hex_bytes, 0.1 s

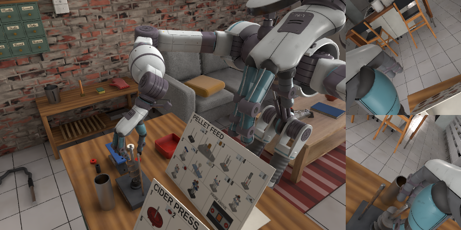R -167 584 742, 0 100 -1, -85 0 -53, 36, tips 22 30 153, 34 86 155, 9 86 154. L 150 217 368, 0 100 0, 76 0 65, 119, tips 21 14 152, 30 -130 154, 6 -130 154. Base. Camera 793, -2 51 86, 100 3 0

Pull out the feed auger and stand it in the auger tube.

8067FB80D800800800BAA8018347F47F37EF7F38007EF7F3800800800800800800000800800800800800800800800800800800800
